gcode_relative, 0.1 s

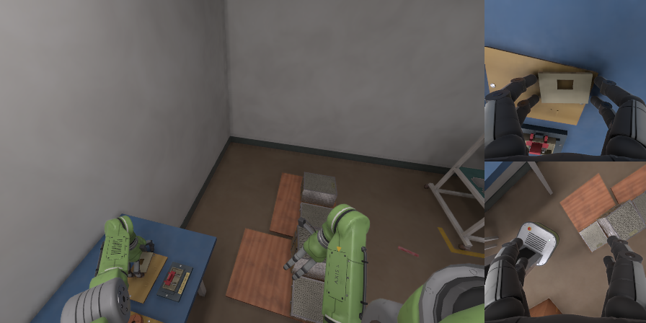R 366 -277 1012, 14 17 -97, 52 -85 -7, 126, tips 18 -74 147, 18 74 147, -18 74 147, -18 -74 147. L 547 329 822, 0 0 -100, 97 -23 0, 89, tips 18 52 146, 18 -52 146, -18 -52 146, -18 52 146. Base. Camera 115 -16 1691, 74 -14 -65, -19 -98 0

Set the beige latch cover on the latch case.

T2 G91 G1 X0.0 Y0.0 Z0.0 A0.0 B-0.3 C0.5 S76.8
